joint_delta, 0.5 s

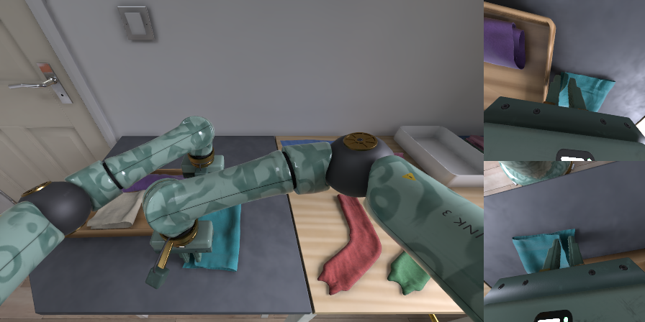R joints 98 -9 -104 90 112 -92 126, 382 115 30, 1 0 -100, -2 100 0, 16. L joints 78 17 -69 72 104 -117 -91, 586 105 28, -1 -1 -100, 0 -100 1, 16. Torso joints 239. Base. Head 0 42. Camera 193 0 500, 74 0 -67, 0 -100 0

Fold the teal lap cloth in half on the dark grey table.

R534527519548531483482534 L534487494494537475564534 B500500500
